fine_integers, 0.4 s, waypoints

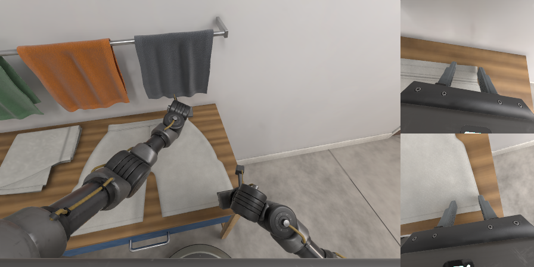R 360 -105 855, 42 9 -90, 20 -98 -1, 50. L 765 96 859, 67 7 -74, 11 -99 0, 50. Base. Head 0 52. Camera 125 0 1519, 61 0 -79, 0 -100 0
36000,-10503,85499,-30044,-2950,-6756,5009,76506,9646,85861,-28904,-1551,-11121,4989,0,0,0,6,9093

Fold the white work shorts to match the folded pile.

35985,-10311,83675,-30048,-2959,-6760,5009,76499,9677,85849,-28905,-1552,-11121,4989,0,0,-1,11,9087
